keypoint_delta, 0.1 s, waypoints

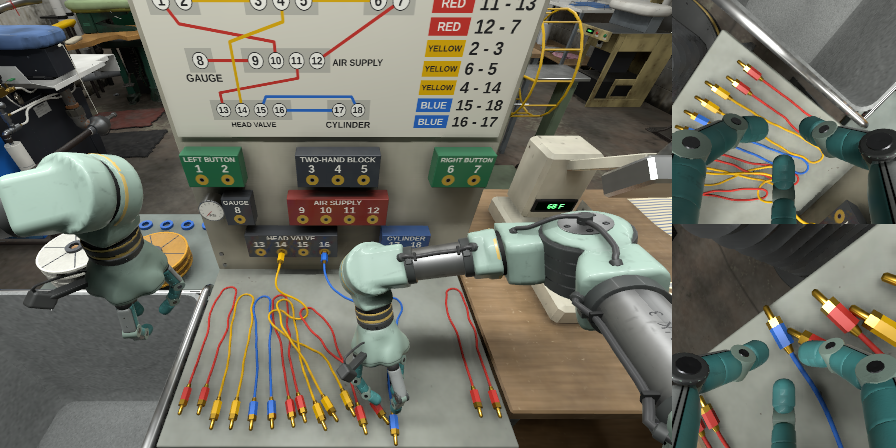R 91 595 238, 18 88 -43, -35 47 81, 26, tips 0 -21 147, 18 10 146, -19 11 146. L -286 432 293, -13 99 4, -93 -14 34, 27, tips 0 21 147, 19 -11 147, -19 -11 146. Base. Head 0 40. Camera 1531, 0 65 76, 100 0 0

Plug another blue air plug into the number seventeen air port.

R501501500501497496498501503t500500500i500500500m500500500 L499499499498501503506502500t500501500i500499500m500500500 B500500500 E502500
